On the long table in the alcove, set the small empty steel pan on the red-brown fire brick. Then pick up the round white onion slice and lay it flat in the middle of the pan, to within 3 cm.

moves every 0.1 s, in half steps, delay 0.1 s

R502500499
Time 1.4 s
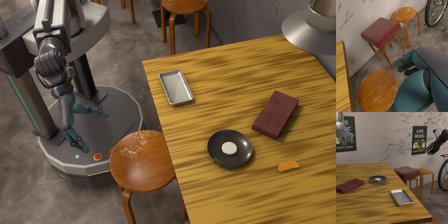C550 R435694395576563486460529413093t515490622i521603619m504605623r487605619l472601598e401662452

hold
Ri501500500r500493502l500498501
Ri502500500m501500500r500464501l501481507
Rm502500500r501442485l504457503
Rm502500500r503439464l509440482
Ri501500500r504461461l509451468
Rr503483472l507474470
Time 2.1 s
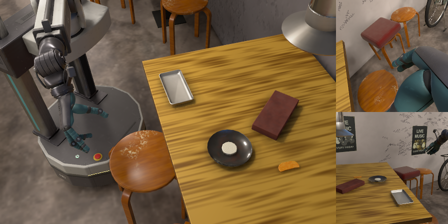C550 R435694395576563486460529413093t515490622i523603619m506605623r488548608l475559602e401662452

Rl503492483
Rr500499495
R502496499
R502484499r500500498l501500499e500484500
R502468499e500468500
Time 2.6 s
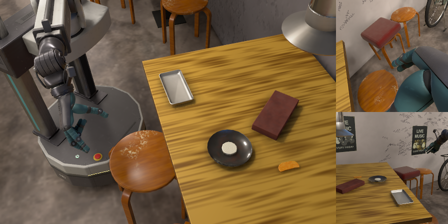C550 R435694395576563486460529413093t515490622i524603619m506605623r491531579l481532571e401661452

R502454499e500454500
R502452499e500452500
R502454499e500454500
R503458501e500458500
R503460501e500458500
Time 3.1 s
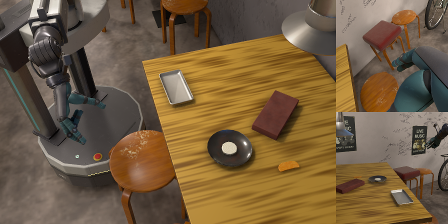C550 R435682395576563486460529413093t515490622i524603619m506605623r491532579l482532571e401650452

R502458499e500456500
R502454499e500454500
R502458499e500458500
R504470498e501466502
R504486498e500482500
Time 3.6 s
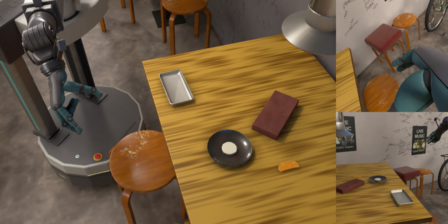C550 R435671395576563486460529413093t515490622i524603619m506605623r491532579l482532571e401639452

hold
hold
hold
hold
R512490498491500505500t500502500i500499500m500499500
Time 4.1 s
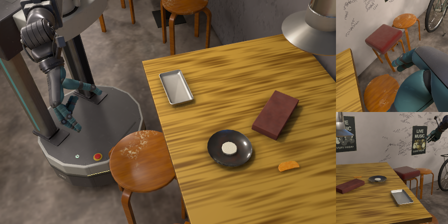C550 R435669395576563486460529413093t515490622i524603619m506605623r491532579l482532571e401637452

R527480495482498509500t500505500i500496501m500495500
R551470489469496514500t500508500i500493502m500492500
R572464478459494517500t500510500i500491503m500490500
R592464465456490519500t500511500i500491503m500489500
R604472458458488518500t500511500i500491502m500489500
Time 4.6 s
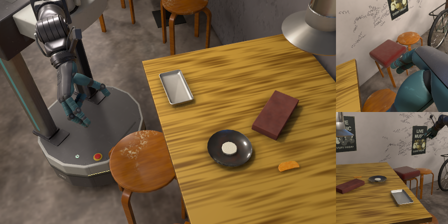C550 R444664392570567475461507408084t515498622i524597621m506597623r491532579l482532571e410636455

R607488484456484519500t500511500i500491501m500489500
R608508520454478520500t500509500i500490501m500489500
R604528547454474520500t500507500i500490500m500489500
R598546557457470521500t500505500i500490500m500488500
R588564564460466519500t500505500i500492500m500489500
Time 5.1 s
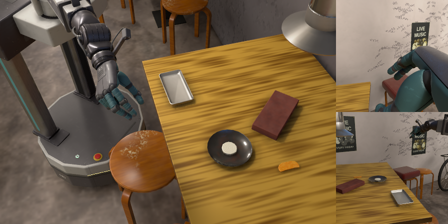C550 R471662391563566459479463409053t515513622i524582623m506580623r491532579l482532571e430645458

R577578568467466515500t500506500i500492500m500495500
R565588572474466514500t500507500i500494500m500496500
R556596575477466512500t500507500i500495500
R545600576481468510500t500499499i500496499m500497499
R539604577481472510500t501511497i499492499m500493498r500499497l501500498
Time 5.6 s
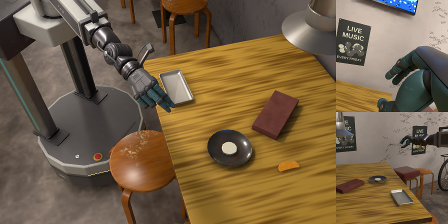C550 R490682409566563459513437424032t515522622i524570623m506570623r491532579l482532571e436666469

R532606578479470511500t500502500i500500499m501500500r500500499l501500500
R526608574480466513500t500505500i500499500m500499500r500500499
R519610574480462513500t499499501i500504500m500504501r500500501l500500501
R512610573481458515500
R503608573481454515500
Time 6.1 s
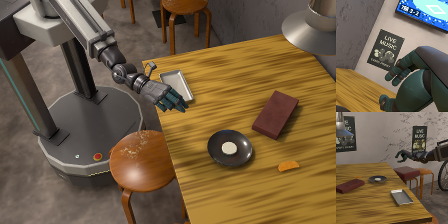C550 R499708429570562466539426445025t515527622i524567623m506567622r491531578l482532570e436690476

R497602576484452513500
R485586583486450512500
R473566589490450510500
R462542599491452509500
R457524607493452508500
